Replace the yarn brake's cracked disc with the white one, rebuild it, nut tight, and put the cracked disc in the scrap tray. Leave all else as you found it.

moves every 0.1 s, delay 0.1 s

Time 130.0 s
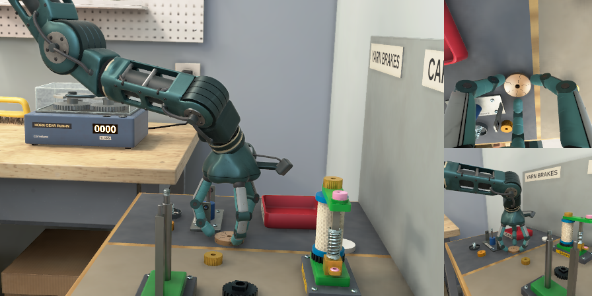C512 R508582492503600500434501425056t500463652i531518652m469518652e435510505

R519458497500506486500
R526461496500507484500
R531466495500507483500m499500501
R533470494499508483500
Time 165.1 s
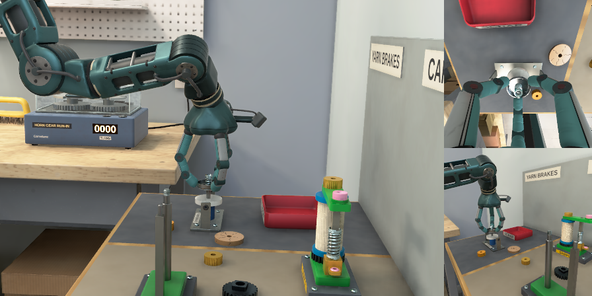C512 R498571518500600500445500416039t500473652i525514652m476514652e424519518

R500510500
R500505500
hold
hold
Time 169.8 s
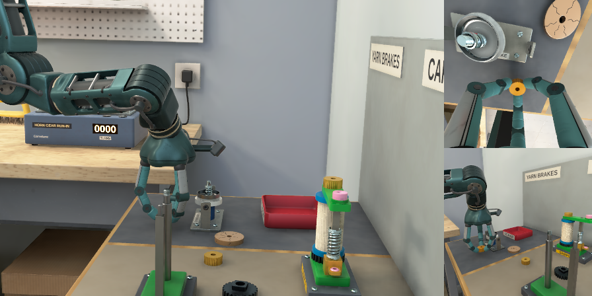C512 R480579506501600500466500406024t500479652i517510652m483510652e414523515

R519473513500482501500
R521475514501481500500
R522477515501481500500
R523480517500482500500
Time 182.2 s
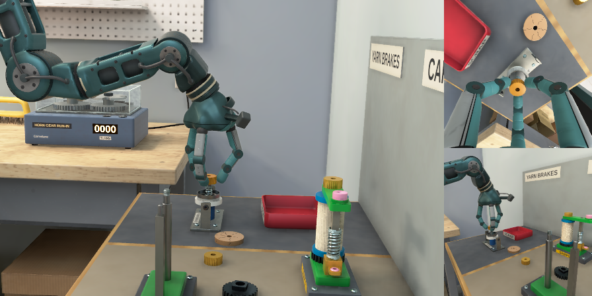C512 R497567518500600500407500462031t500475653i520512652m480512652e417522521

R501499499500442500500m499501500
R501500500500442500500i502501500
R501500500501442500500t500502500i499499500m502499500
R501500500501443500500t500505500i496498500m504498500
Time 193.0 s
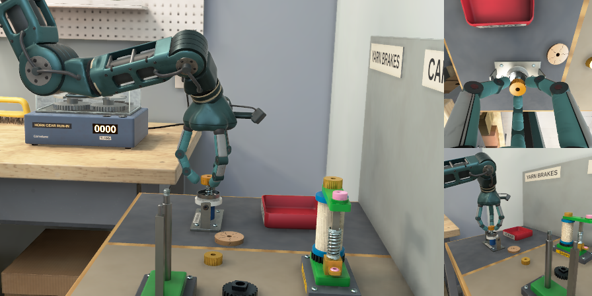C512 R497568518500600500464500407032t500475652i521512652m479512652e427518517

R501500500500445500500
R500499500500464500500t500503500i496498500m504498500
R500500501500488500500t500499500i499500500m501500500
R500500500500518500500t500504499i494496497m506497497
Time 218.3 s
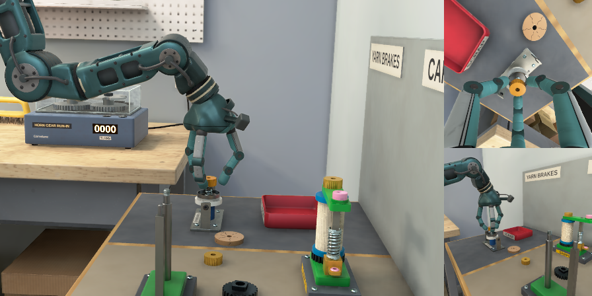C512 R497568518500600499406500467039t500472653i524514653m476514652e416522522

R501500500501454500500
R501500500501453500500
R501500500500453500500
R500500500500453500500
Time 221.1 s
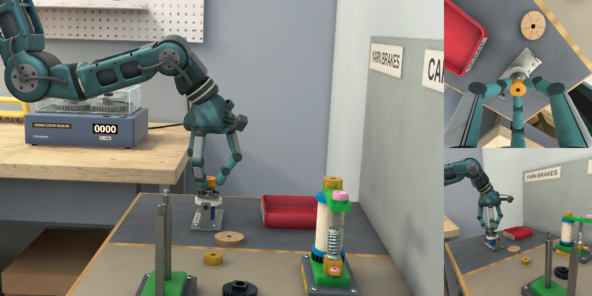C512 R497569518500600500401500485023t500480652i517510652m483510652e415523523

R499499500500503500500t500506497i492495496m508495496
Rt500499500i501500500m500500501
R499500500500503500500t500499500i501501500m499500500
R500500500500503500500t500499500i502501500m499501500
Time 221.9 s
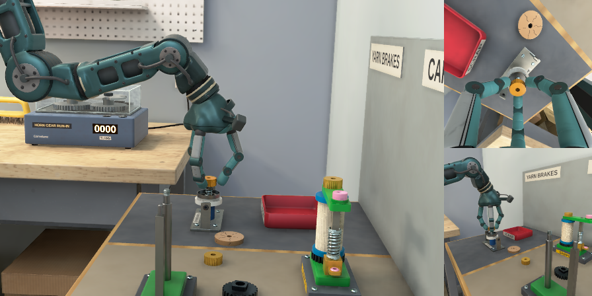C512 R497568518500600500400500491037t500473652i523513653m478513653e415523523

R499491500t500495500i505503500m495503500
R500481500500498500500t500492500i508505500m492505500
R501468498500492500500t500490500i509505500m491505500
R502461494500487500500
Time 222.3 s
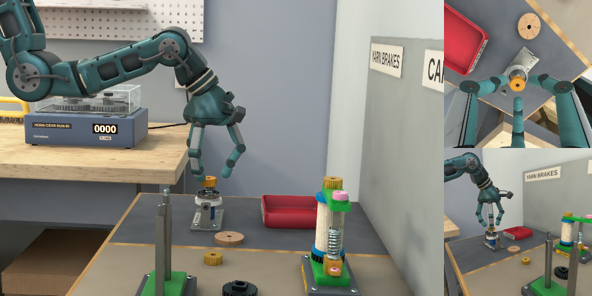C512 R497561518500600500401500487054t500464653i530517653m470517653e417522522

R506466486500484500500
R508480478500484501500
R511499472500483501500
R512515470500482500500
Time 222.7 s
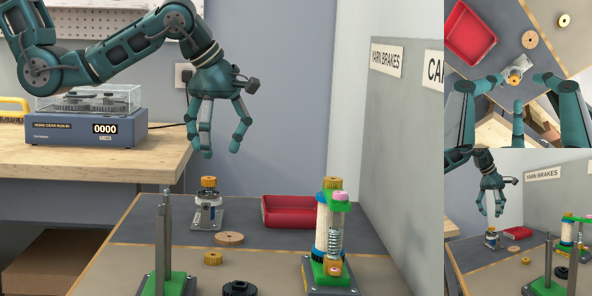C512 R500552510500600500407500464060t500461652i533519653m467519653e424519517

R511526472500481500500
R509531475500481500500
R509534477500481500500
R509536479500481499500
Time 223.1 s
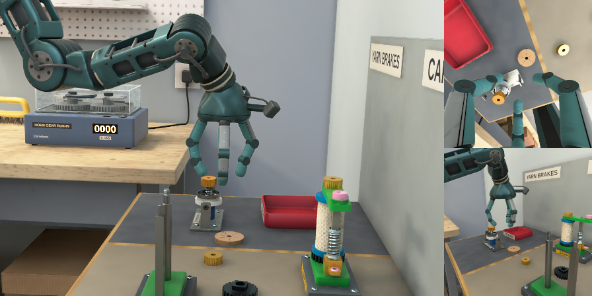C512 R505564499499600500420500441060t500461652i533519653m467519653e429516511

R507539481500481499500
R506540484500482499500
R504533489500486500500
R502523494500491500500
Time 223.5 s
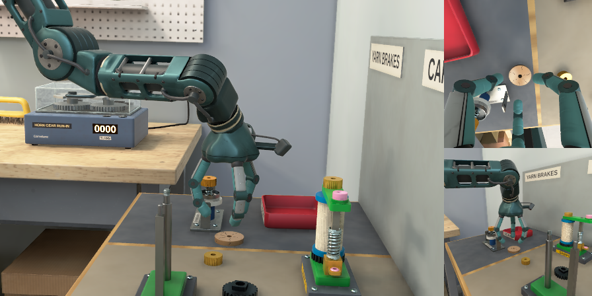C512 R507580493500600500436500423060t500461652i533519653m467519653e437509505

R500512498
hold
R499500501499499500500
hold
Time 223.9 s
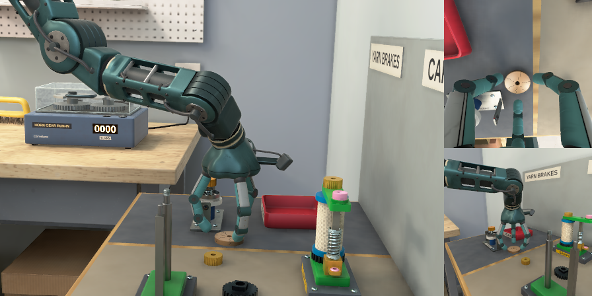C512 R507583492500600500439500421060t500461652i533519653m467519653e438508504

R500500500500500500500
R501501500
R501504500
R501507501
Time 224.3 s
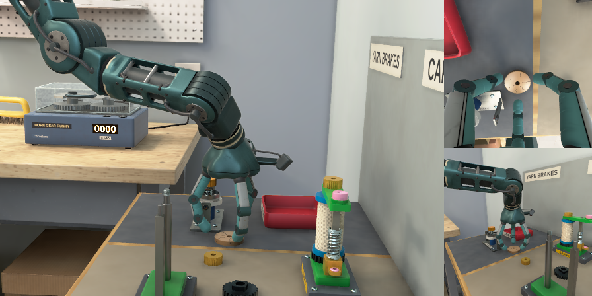C512 R507583492500600500439500421060t500461652i533519653m467519653e439508504

R500509501
R500508501
R500505500
hold
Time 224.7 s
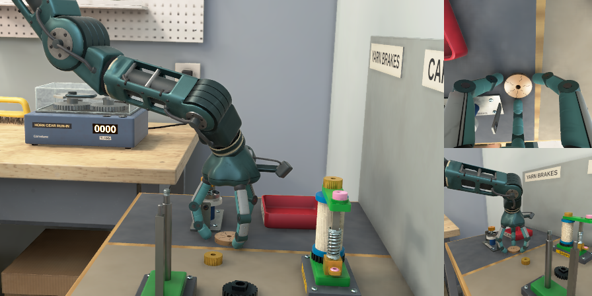C512 R508586492500600500439500421060t500461652i533519652m466519653e440506503

R500501500
hold
Rt500503500i498499500m502499500
Rt500505500i496498500m504497500
Rt500505500
Rt500505500i496498500m504498500
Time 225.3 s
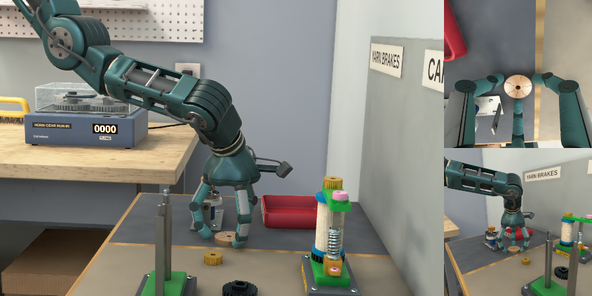C512 R508586492500600500439500421056t500465652i531518652m468518652e440506503

Rt500505500i496498500m504498500
Rt500501500i496498500m504498500
Rt500499500i500500501m504498500
Rt500504499i496498499m504498499
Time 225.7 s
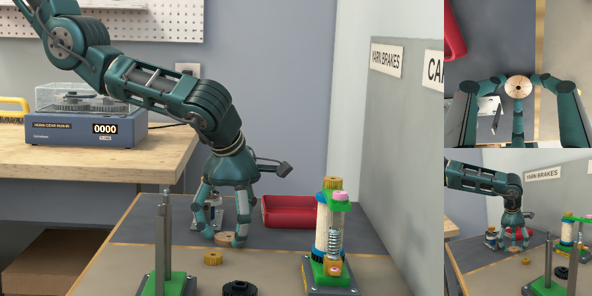C512 R508586492500600500439500421050t500466653i529517653m472516653e440506503

Rt500512497i488493496m511493496
Rt500518494i480489492m518489492
R500500500t500518493i479487490m520488491
R500492501500501500500
R502481503500504500500
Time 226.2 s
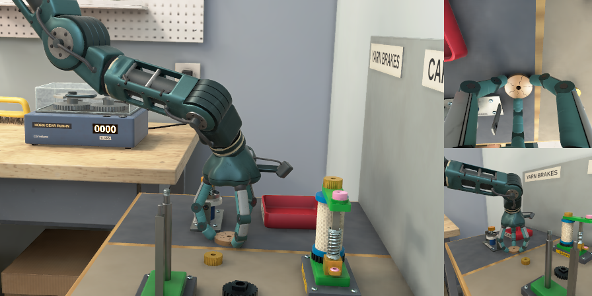C512 R508586492500600500439500421046t500470652i528516652m473516652e439507504

R508470509500509500500t500516494
R514463516500515500500
R520464523500518500500
R524469527500519500500
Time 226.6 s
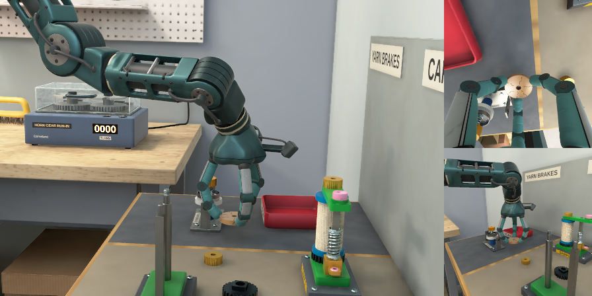C512 R512574497500600500428500431046t500470652i528516652m473516652e437510508

R526473529500520500500
R527477529500520500500
R528479530500520500500
R528481531500519500500
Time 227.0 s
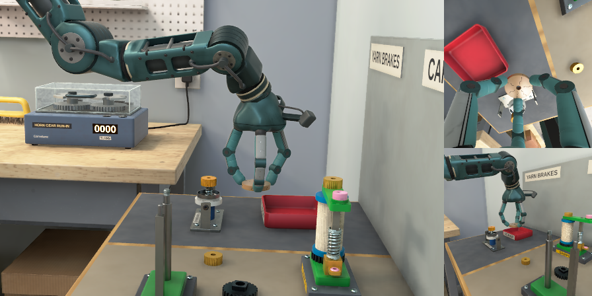C512 R522563509500600500411500454046t500470652i528516652m473516652e443507515

R529482533500518499500
R528483533500517499500
R523487527500514500500
R516491518500509500500
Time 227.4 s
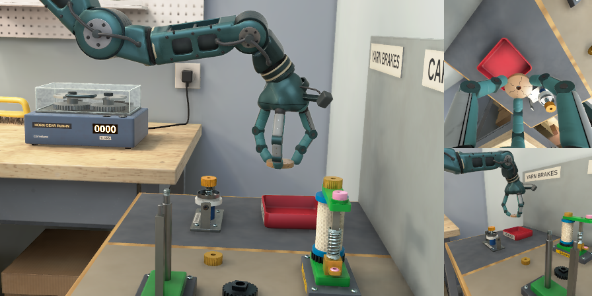C512 R534556522500600500403500477046t500470652i528516652m473516652e452499522

R508496509
hold
hold
hold
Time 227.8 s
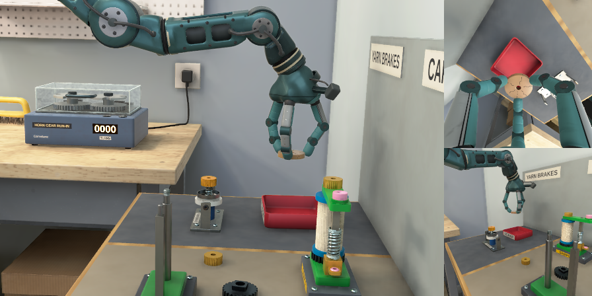C512 R537554525500600500402500482046t500470652i528516652m473516652e454497524

hold
hold
R500500499500501500500
hold
hold
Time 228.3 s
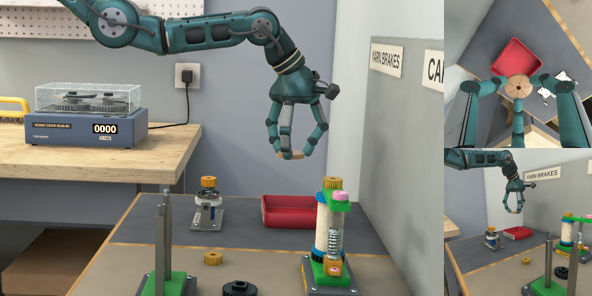C512 R537555525500600500401500483046t500470652i528516652m473516652e454497524

hold
hold
R501502500
R501508500e501507500
R500516500e500517500
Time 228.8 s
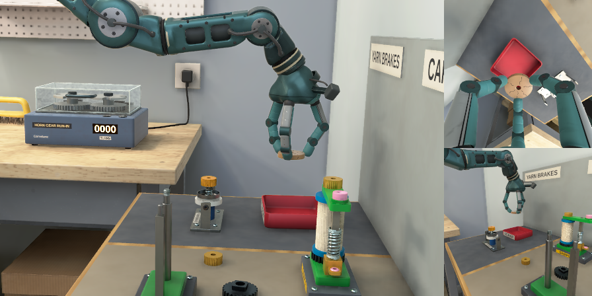C512 R537555525500600500401500483046t500470652i528516652m473516652e454498524

R499524500e500523500
R500526500e500522500
R500525500e500521500
R500522500e500521500
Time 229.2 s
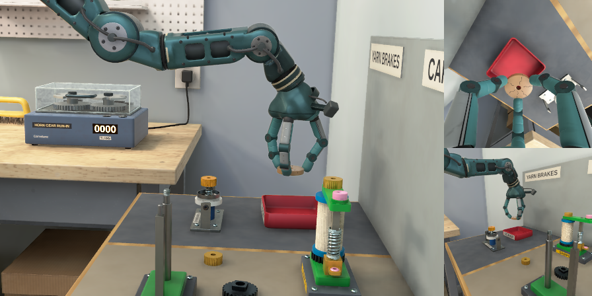C512 R537565525500600500401500483046t500470652i528516652m473516652e454507524

R500520500e500521500
R500517500e500521500
R500510500e500517500
Re500509500
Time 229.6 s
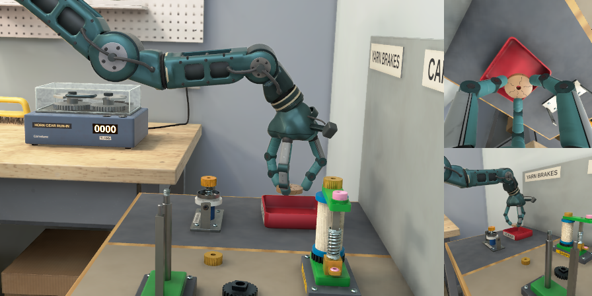C512 R537573525500600500401500483046t500470652i528516652m473516652e454515524

hold
hold
hold
R500501501
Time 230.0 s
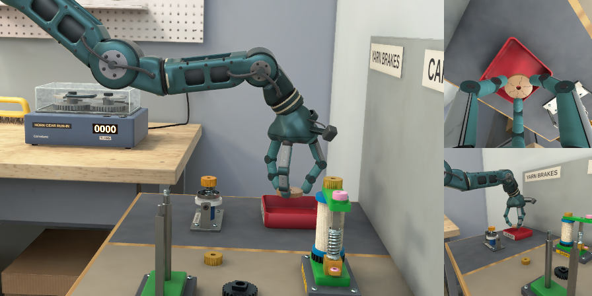C512 R537573525500600500401500483046t500470652i528516652m473516652e454516524

R500505503
R499510505
R499518504
R499523502
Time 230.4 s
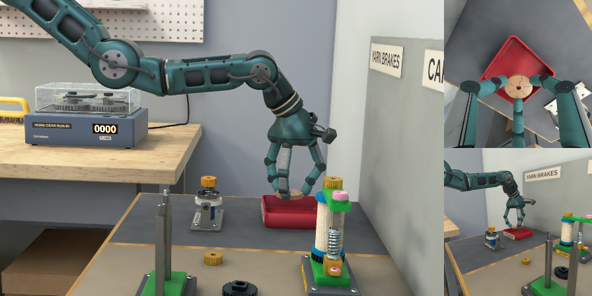C512 R537576526500600500401500483046t500470652i528516652m473516652e454516524

R500521500
R500516500
R500510500
R500507500
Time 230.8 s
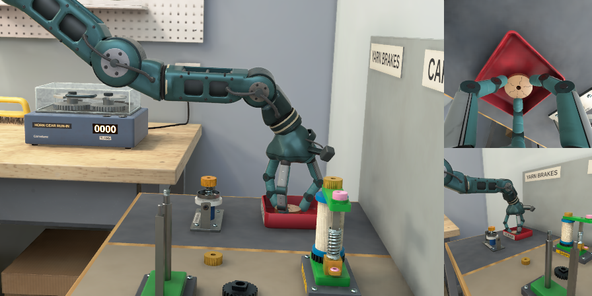C512 R537584526500600500401500483046t500470652i528516652m473516652e454515524

hold
R500501500
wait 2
R500501500t500508497i489493496m510494496
R500501500500501500500t500501500i499500500m501500500
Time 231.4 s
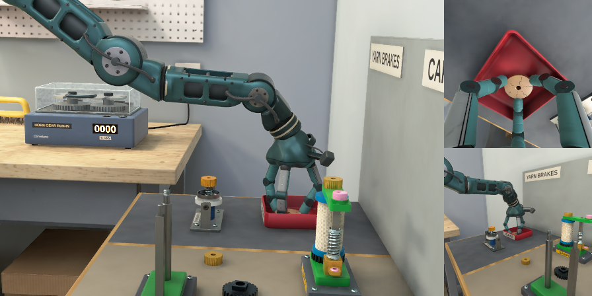C512 R537585526500600500401500483046t500469652i528516652m473516652e455514524

Rt500499500i501500500m499500500
R500501500500501500500t500499500i501501500m499501500
R499501500500501500500t500498500i501501500m498501500
R499500500500502500500t500498500i502501500m498501500
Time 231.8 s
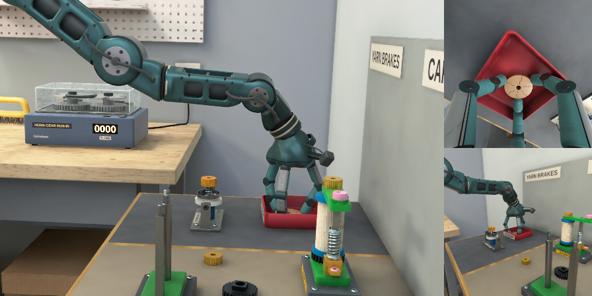C512 R537585526500600500401500485051t500467653i530517652m471517652e455515525

R500491500m498501500
R500481500i502501500
R501474500500499499500t500499500i501500500
R500474500499498496500t500497500i502501500m498501500
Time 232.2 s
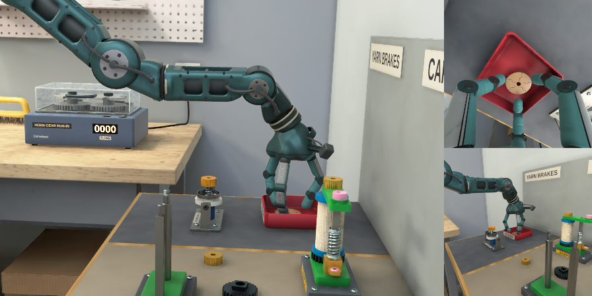C512 R537579526501600500401501485054t500465653i531518652m469518652e453516525

R499477500498496490500t500491500i506504500m493504500
R498481501497494485500t500486500i511506500m489507500
R497483501497493482500t500483500i514508500m485509500
R497483501496493481500t500484500i514508500m485508500
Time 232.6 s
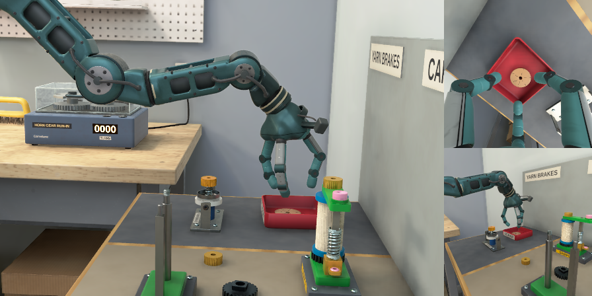C512 R537570526520598497404519478077t500452653i540523652m460523652e443526525

R498483500496493481500i510506500
R499484500497493482500
R499484499497493482500
R498485500497493481500
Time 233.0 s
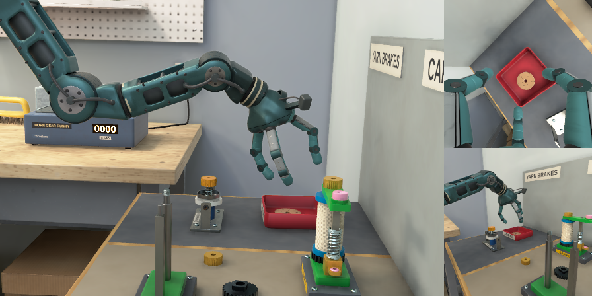C512 R537563526545589496415541467099t500442653i550529652m450529652e432534525

R498485500496493481500
R498485500496493481500
R499484500497493481500
R499485500497493482500
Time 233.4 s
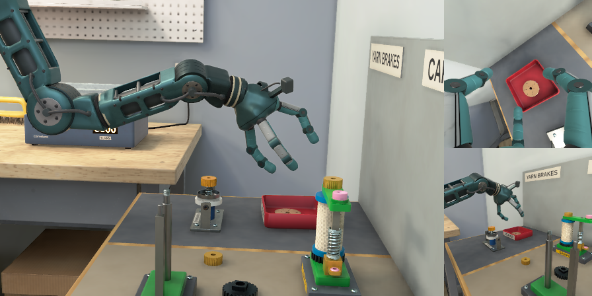C512 R537556527568573497433560457100t500442653i550529652m450529652e422539524

R499485499497494483500
R499487499497494484500
R500492500498496490500
hold
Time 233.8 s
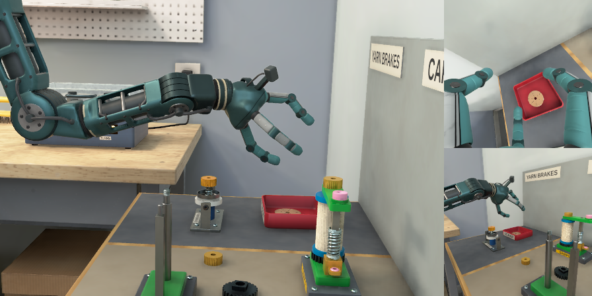C512 R537551526581558500450571450100t500442653i550529652m450529652e416541523

R501499500500500499500
hold
hold
hold
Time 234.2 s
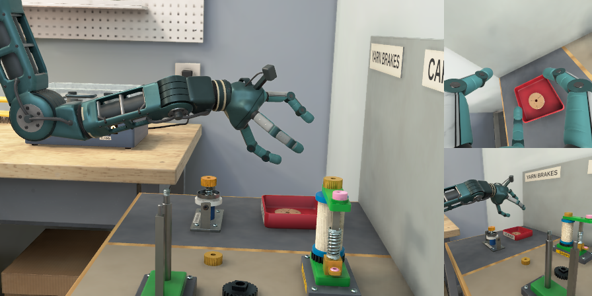C512 R537550526582557500451571450100t500442653i550529652m450529652e416541523

hold
hold
hold
hold
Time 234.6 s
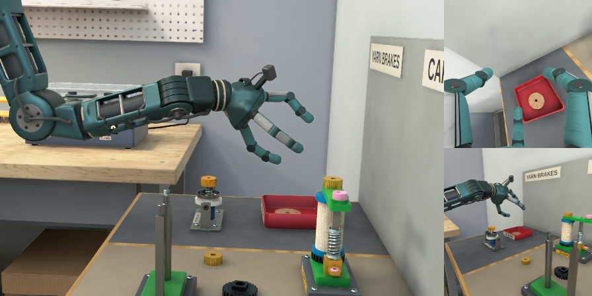C512 R537551526582557500450571450100t500442653i550529652m450529652e416541523

hold
hold
hold
hold
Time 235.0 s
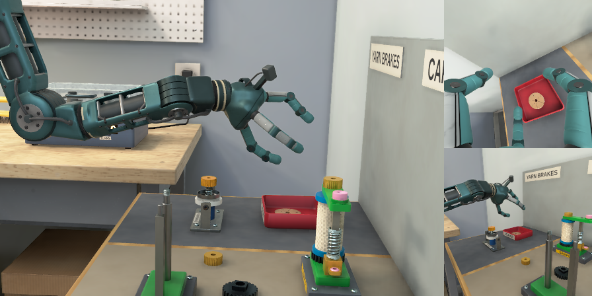C512 R537551526582557500450571450100t500442653i550529652m450529652e416541523

done
